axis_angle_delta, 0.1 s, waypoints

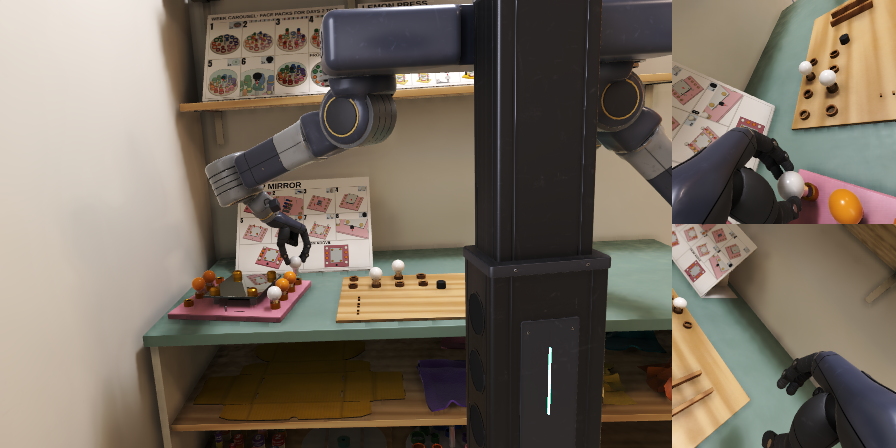R 417 -310 254, 14 4 -99, 96 26 14, 50, tips 15 14 124, 24 79 126, 6 79 125, -10 41 66, -22 39 60. L 574 343 89, 0 0 -100, -47 88 0, 26, tips 15 -25 124, 23 -67 125, 6 -67 125, -10 -42 56, -22 -42 51. Base. Camera -800 316 460, 98 -6 -20, -8 -100 -6

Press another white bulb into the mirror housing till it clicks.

right position: 0.0 0.0 0.0; rotation: 0.99 0.12 -0.08 0.2; gripper: 5.0; thumb: 0.0 -0.1 0.0; index: 0.1 0.0 0.0; ring: 0.0 0.0 0.0; little: 0.0 0.0 0.0
left position: 0.1 -0.1 -1.4; rotation: -0.02 -1.00 0.01 0.1; gripper: 1.2; thumb: 0.2 -2.4 -0.8; index: -0.1 1.1 -0.3; middle: 0.0 1.2 -0.5; ring: 0.0 0.0 0.0; little: 0.0 0.0 0.0
base: 0.0 0.0 0.0
